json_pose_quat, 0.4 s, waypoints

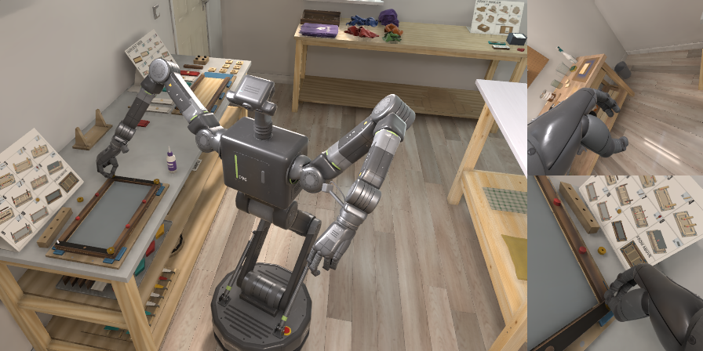R 205 -659 57, 0 0 -100, 80 -61 0, 0, tips 29 49 117, 24 55 123, 4 57 124, -10 43 56, -22 41 51. L 333 393 271, 0 0 -100, -95 30 0, 46, tips 15 -16 124, 24 -77 125, 6 -77 125, -10 -40 66, -22 -39 60. Base. Camera 1015 606 1119, -68 -40 -62, -52 85 1
{"right": {"position": [0.205, -0.659, 0.057], "rotation": [0.000, 0.896, 0.444, 0.000], "gripper": 0.000, "thumb": [0.029, 0.049, 0.117], "index": [0.024, 0.055, 0.123], "middle": [0.004, 0.057, 0.124], "ring": [-0.010, 0.043, 0.056], "little": [-0.022, 0.041, 0.051]}, "left": {"position": [0.333, 0.393, 0.271], "rotation": [0.002, 0.592, -0.806, 0.001], "gripper": 0.046, "thumb": [0.015, -0.016, 0.124], "index": [0.024, -0.077, 0.125], "middle": [0.006, -0.077, 0.125], "ring": [-0.010, -0.040, 0.066], "little": [-0.022, -0.039, 0.060]}, "base": [0.000, 0.000, 0.000]}

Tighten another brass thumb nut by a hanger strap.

{"right": {"position": [0.202, -0.658, 0.058], "rotation": [0.003, 0.894, 0.448, 0.001], "gripper": 0.001, "thumb": [0.020, 0.061, 0.111], "index": [0.020, 0.042, 0.118], "middle": [0.005, 0.041, 0.117], "ring": [-0.010, 0.043, 0.055], "little": [-0.021, 0.041, 0.051]}, "left": {"position": [0.331, 0.393, 0.272], "rotation": [0.004, 0.592, -0.806, 0.001], "gripper": 0.045, "index": [0.024, -0.076, 0.125], "middle": [0.006, -0.078, 0.125], "little": [-0.021, -0.039, 0.059]}}
